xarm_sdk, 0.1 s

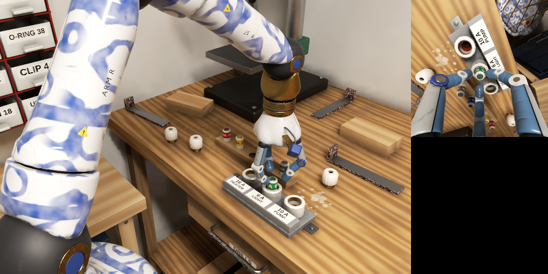R 510 -121 957, 0 0 -100, -17 98 0, 31, tips 0 -24 147, 20 12 147, -20 12 147. Base. Camera -102 -328 1445, 73 44 -53, 50 -87 -4
arm.set_servo_cartesian([510.2, -121.1, 957.0, 179.9, -0.1, -170.0])
arm.set_gripper_position(185)
arm.move_thumb(0.0, -23.6, 146.7)
arm.move_index(20.2, 11.8, 146.5)
arm.move_middle(-20.3, 11.8, 146.7)
base.move(0.0, 0.0, 0.0)

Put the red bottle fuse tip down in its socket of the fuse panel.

arm.set_servo_cartesian([514.1, -116.6, 985.3, 179.8, -0.2, -169.9])
arm.set_gripper_position(197)
arm.move_thumb(0.0, -24.3, 146.6)
arm.move_index(21.1, 12.5, 146.5)
arm.move_middle(-21.3, 12.5, 146.7)
base.move(0.1, 0.0, 0.0)
